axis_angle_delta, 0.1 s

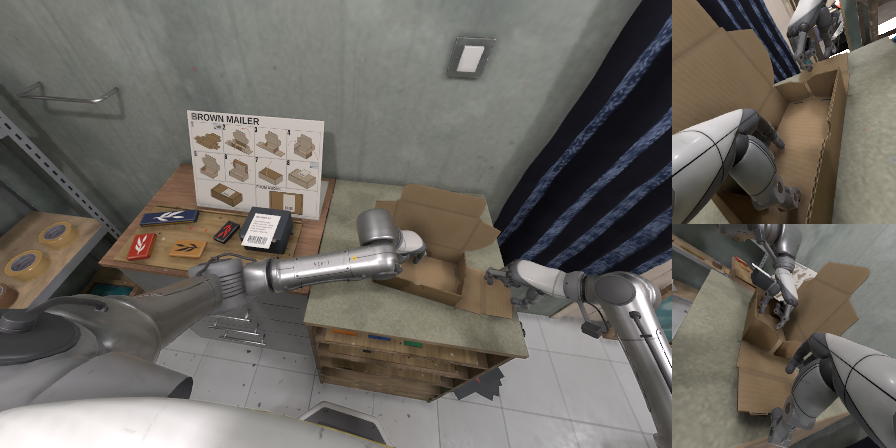R 537 -305 895, 10 20 -98, 45 86 22, 35, tips 13 13 124, 17 83 123, 7 47 80, -11 43 71. L 557 -63 886, 1 0 -100, -65 76 -1, 41, tips 12 -12 133, 16 -91 135, 7 -47 80, -11 -44 71. Base. Head 15 50. Camera 125 17 1540, 62 17 -77, 26 -97 0

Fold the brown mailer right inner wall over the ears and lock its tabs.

right position: 0.0 0.8 1.4; rotation: -0.03 0.26 0.97 2.1; gripper: 1.8; thumb: 0.3 1.4 -0.3; index: 0.0 0.0 0.0; middle: 0.0 0.0 0.0; ring: 0.0 0.0 0.1
left position: -0.2 0.3 -1.4; rotation: 0.70 0.71 0.03 1.8; gripper: 4.7; thumb: 0.0 0.2 0.0; index: 0.1 -0.7 0.0; middle: 0.0 0.0 0.0; ring: 0.0 0.0 0.0
base: 0.0 0.0 0.0
